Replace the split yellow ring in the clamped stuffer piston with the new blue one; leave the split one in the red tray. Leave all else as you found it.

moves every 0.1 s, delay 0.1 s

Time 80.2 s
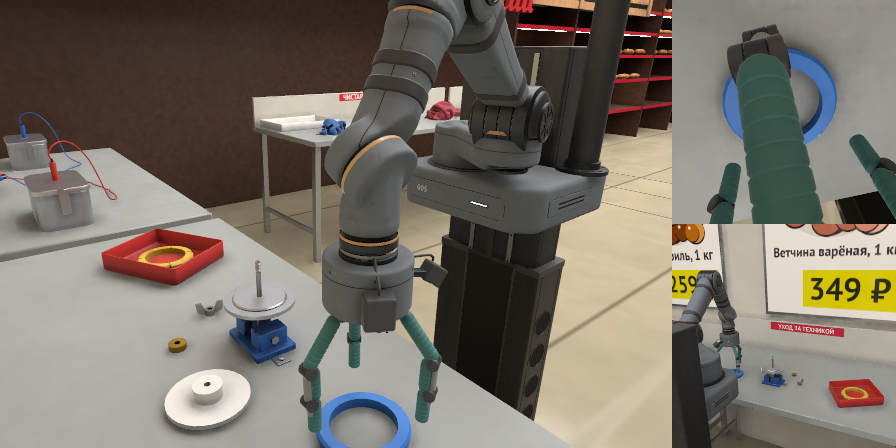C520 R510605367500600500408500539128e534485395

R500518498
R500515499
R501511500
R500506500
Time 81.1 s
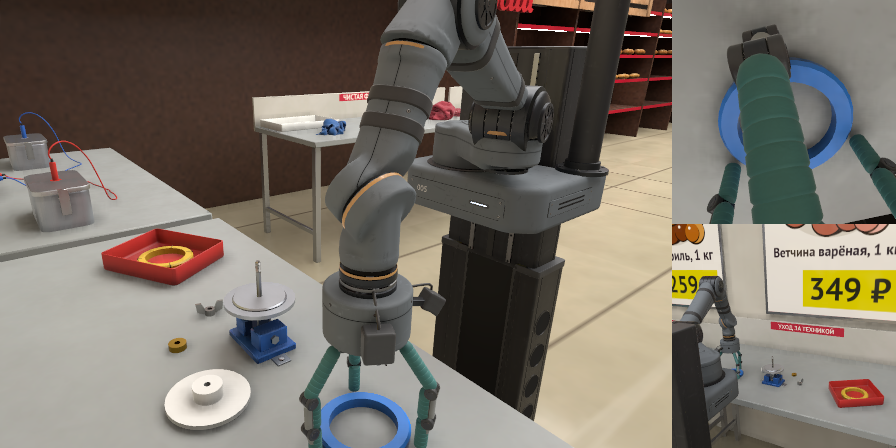C520 R510612366500600500408500539128e532490393

hold
hold
hold
hold
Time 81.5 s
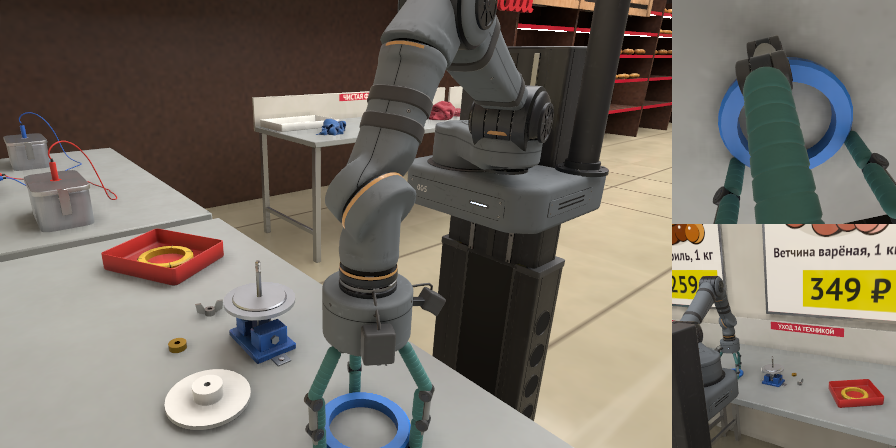C520 R510612366500600500408500539116e532490393

hold
R500490500
R500477500
R501464501
R500455501e514473516
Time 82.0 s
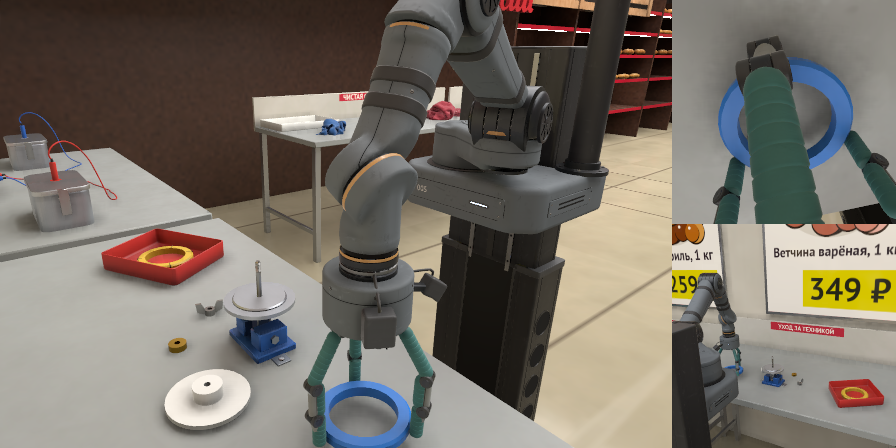C520 R510605367500600500408500539116e534487395

R498450502e514473518
R496449505e511473520
R491453512e506476522
R485457519e501478524
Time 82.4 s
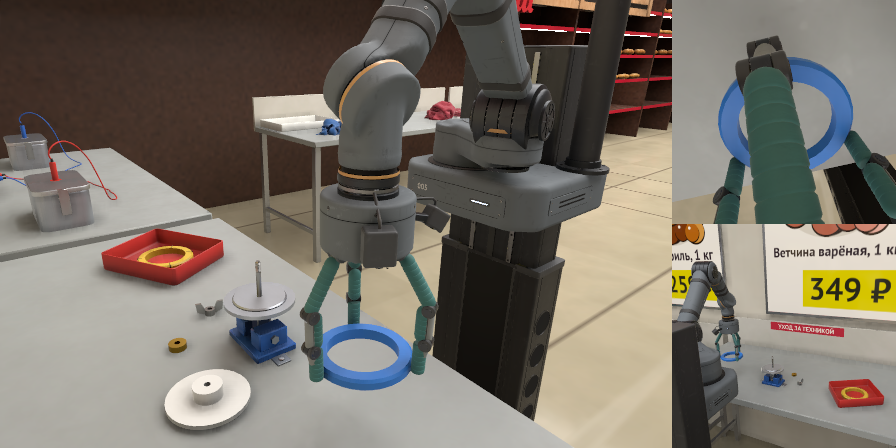C520 R509583368499600499408499539116e539475403

R477466528e495483524
R472477534500500499500
R469488539
R467495540
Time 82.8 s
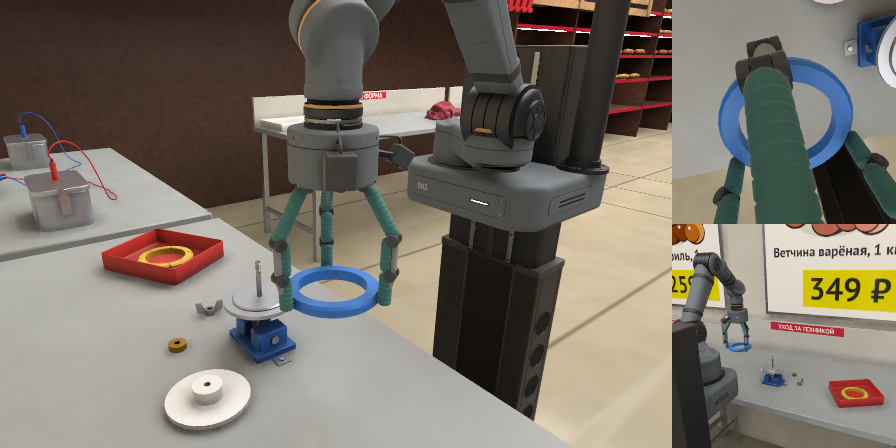C520 R499570381500600499408500539116e538467414

R467498540
R468500540
R467501541
R468502540
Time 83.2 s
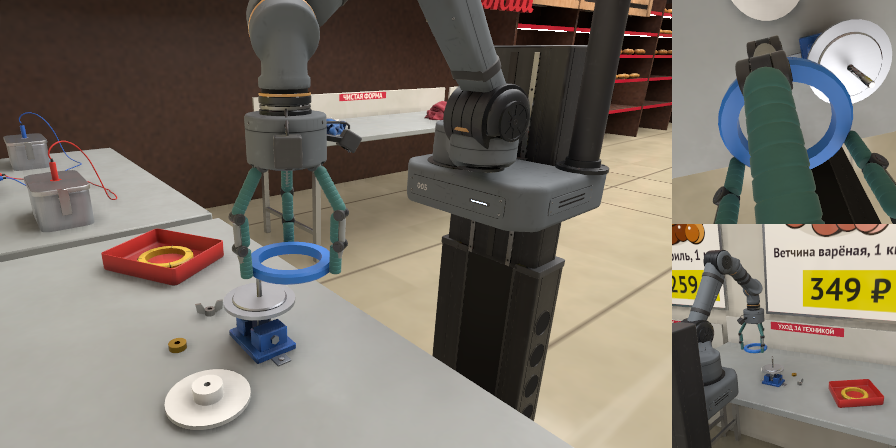C520 R484570399500600499408500539116e529465422

R472510535
R477520529
R485529518
R492535509
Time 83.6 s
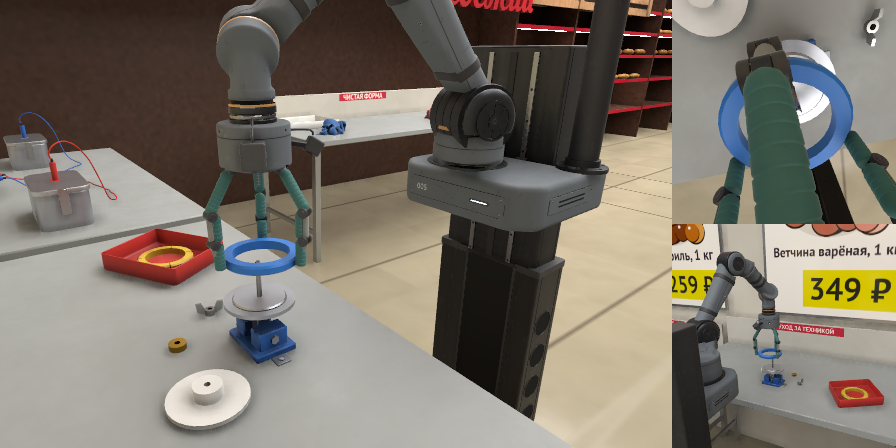C520 R473576414501600499408501539116e519466429

R498531503
R500523500e494513495
R501512499
hold
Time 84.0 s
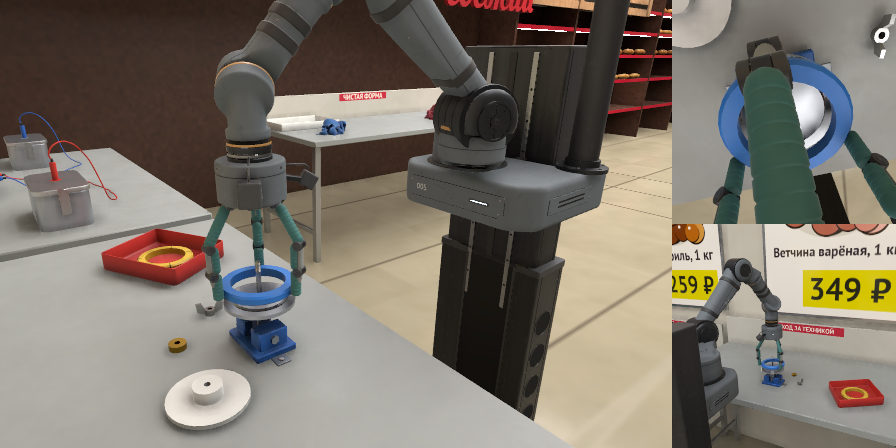C520 R472588415501600500408501539116e512472428

hold
hold
R500505500
R500509500
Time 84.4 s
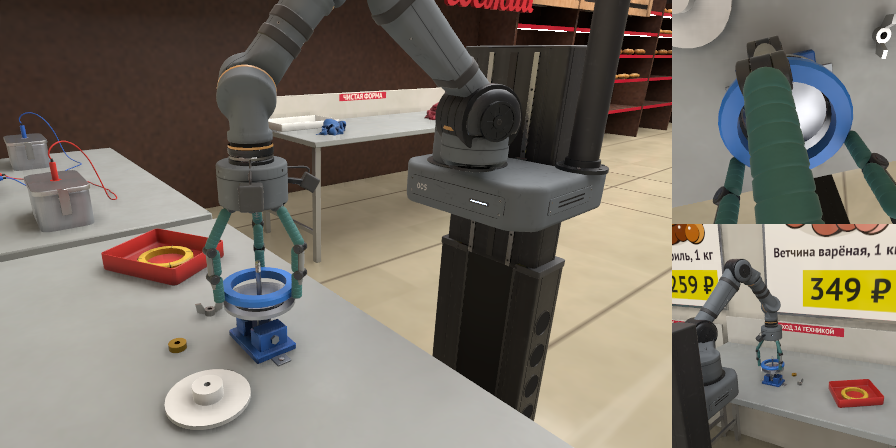C520 R472589415500600500408500539116e512473427

R500509500
R500506500500500500512
R500503500
hold
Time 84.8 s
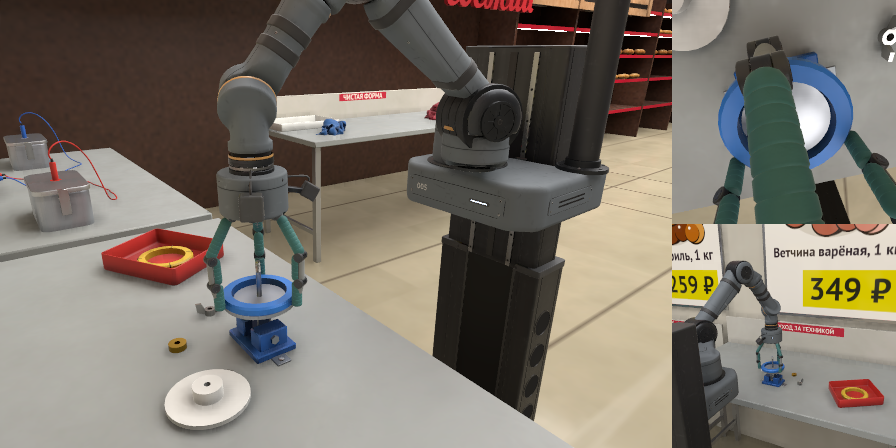C520 R472592415500600500408500539116e510475427

hold
hold
hold
hold
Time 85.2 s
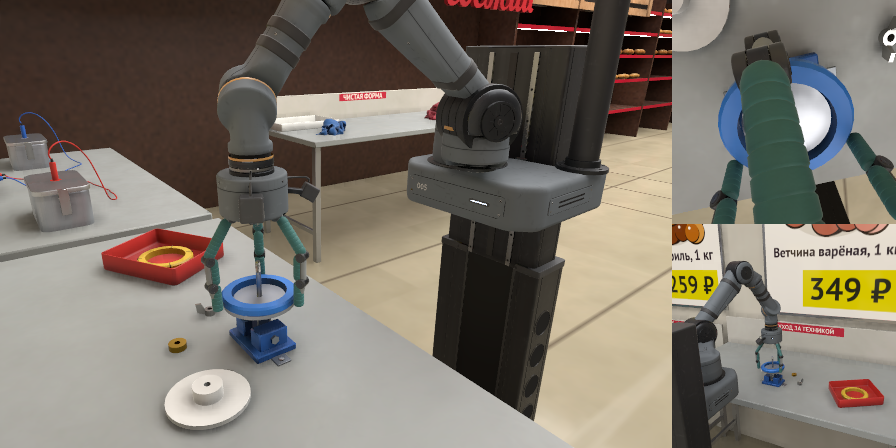C520 R472592415500600500408500539126e510475427

hold
hold
hold
R500489500
R500477500
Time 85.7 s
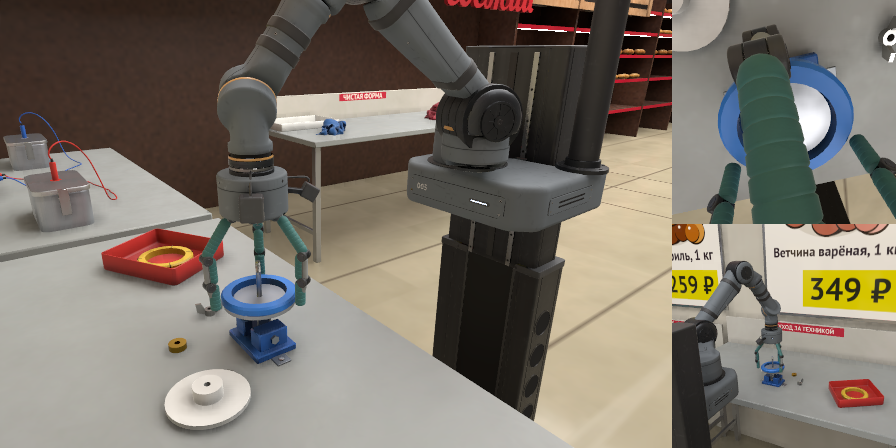C520 R472592415500600500408500539128e510475427

R500466497
R498459492500500500460
R493461481500500500460
R489471470500500499460
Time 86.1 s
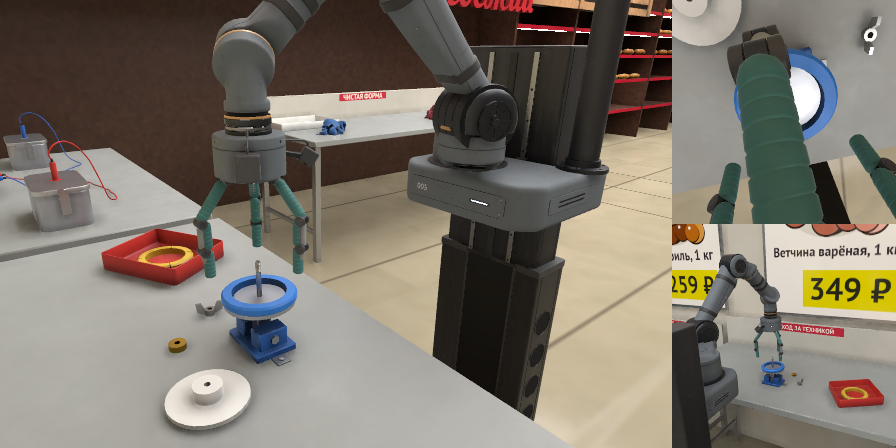C520 R471576412499600500408500539127e516469428

R485484460500500499460
R483496454500500500460
R483508453500500500460
R484518455500500500460
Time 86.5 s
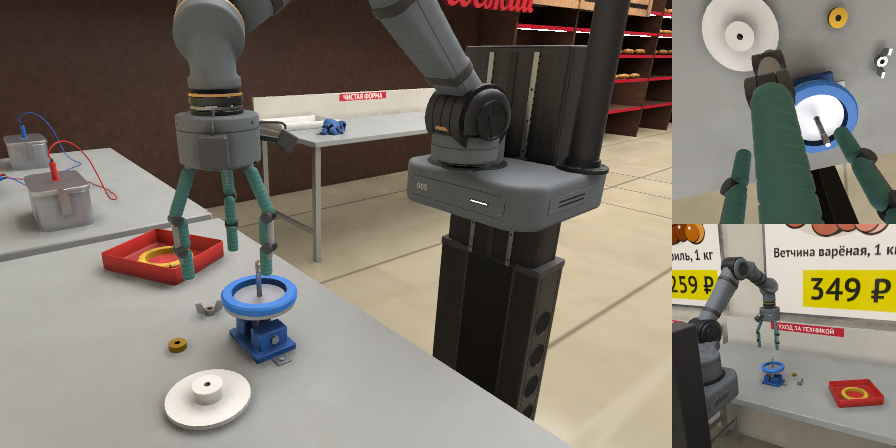C520 R464570395500600500408500539095e513471421

R486531464499500501463
R490542474499500501500
R494547485
R497546493
